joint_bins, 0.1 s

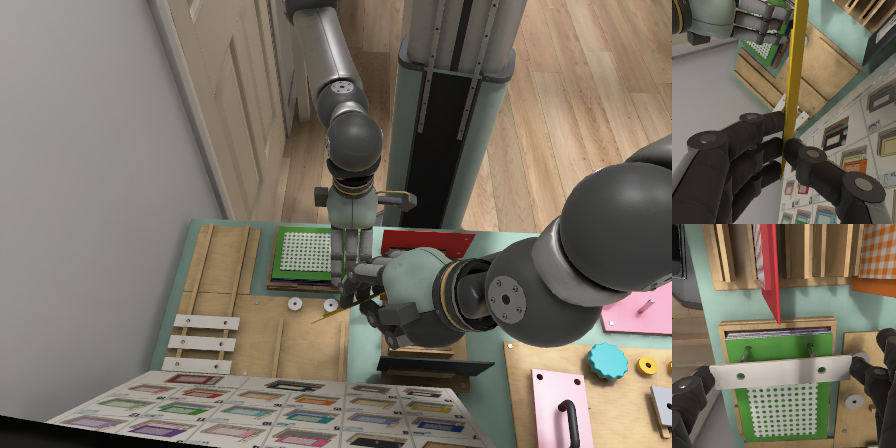R joints -14 8 -26 113 0 -96 13, 343 -108 78, 1 -1 -100, 97 23 1, 104, tips 0 -64 146, 23 78 145, 0 58 147, -23 79 145. L joints 82 20 -96 75 -59 26 10, 548 -38 285, -23 -56 -80, 68 49 -54, 0, tips 0 8 144, 23 -6 146, 0 -6 147, -23 -6 146. Torso joints 913. Base. Camera 793 0 783, -55 -17 -82, -26 96 -2

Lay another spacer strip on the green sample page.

128 128 127 126 128 130 129 180 128 128 128 128 128 128 128 128 128 128 128 128 128 128 128 128 128 128 128 0 128 128 128 128 128 128 128 128 128 128 128 128 128 128 128 128
